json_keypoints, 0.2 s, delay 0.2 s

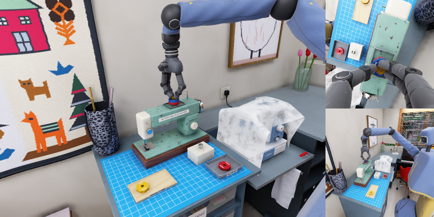R 771 117 1123, -1 1 -100, 95 30 -1, 12, tips 0 -19 176, 15 7 173, -15 23 179. Camera -26 539 1447, 84 -38 -40, -44 -90 -7
{"arm": {"points": [772.1, 116.1, 1243.5, 755.9, 112.2, 1123.6, 786.2, 121.9, 1123.4], "thumb": [0.0, -19.5, 176.3], "index": [15.2, 6.6, 172.9], "middle": [-15.2, 23.0, 178.9]}}

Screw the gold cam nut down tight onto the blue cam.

{"arm": {"points": [773.7, 114.3, 1240.5, 747.1, 106.4, 1120.7, 798.7, 123.2, 1120.4], "thumb": [0.0, -27.4, 176.3], "index": [15.2, 30.2, 178.1], "middle": [-15.2, 30.1, 178.8]}}
